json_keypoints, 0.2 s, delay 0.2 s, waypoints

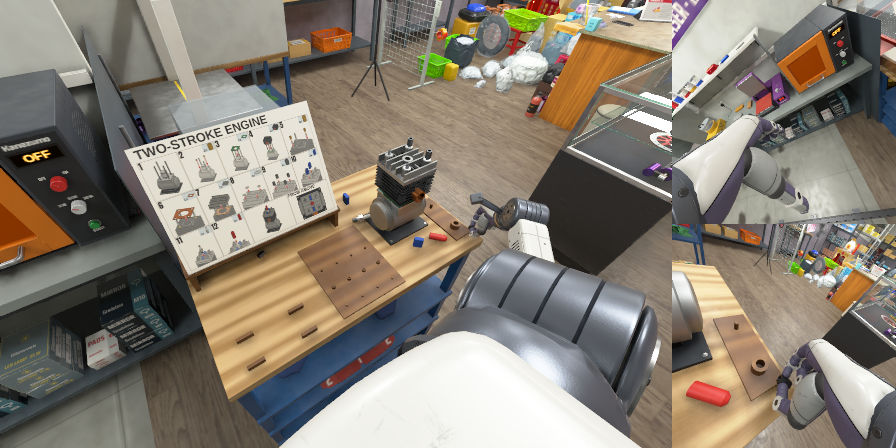R 256 -753 25, 24 10 -97, 40 -92 0, 2, tips 18 34 106, 19 57 108, 6 45 63, -10 42 56, -22 42 51. L 394 467 515, 0 0 -100, -100 0 0, 96, tips 15 12 123, 21 -106 124, 4 -106 125, -13 -107 122, -28 -104 102. Base. Head -44 47. Camera 107 -56 685, 49 -48 -73, -70 -72 0
{"right": {"points": [227.2, -765.3, 140.6, 251.5, -743.4, 24.6, 260.2, -763.2, 24.7], "thumb": [18.1, 34.0, 106.1], "index": [18.6, 56.8, 108.5], "middle": [6.4, 44.7, 63.1], "ring": [-9.7, 42.2, 56.1], "little": [-21.9, 41.7, 51.3]}, "left": {"points": [394.3, 467.0, 634.7, 336.3, 467.1, 514.7, 452.3, 467.0, 514.7], "thumb": [15.0, 12.0, 123.1], "index": [21.1, -105.6, 124.2], "middle": [4.0, -106.2, 125.3], "ring": [-12.6, -106.9, 121.5], "little": [-28.2, -104.4, 102.2]}, "base": [0.0, 0.0, 0.000], "head": [-0.770, 0.819]}

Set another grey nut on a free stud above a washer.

{"right": {"points": [281.6, -754.4, 204.6, 279.2, -744.1, 84.7, 289.1, -761.6, 84.7], "thumb": [18.0, 40.7, 103.1], "index": [20.2, 48.1, 103.9], "middle": [6.3, 44.7, 63.0], "ring": [-9.8, 41.6, 56.2], "little": [-21.6, 41.8, 51.4]}, "left": {"points": [393.6, 467.5, 635.1, 335.6, 467.6, 515.1, 451.6, 467.5, 515.1]}, "base": [0.0, 0.0, 0.001], "head": [-0.762, 0.820]}
